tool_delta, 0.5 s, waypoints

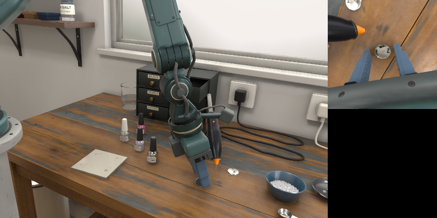R 99 343 505, 32 94 7, 22 0 -98, 40. Camera 368, 1 35 94, 100 -4 0

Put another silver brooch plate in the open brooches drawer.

R500500510500500500500
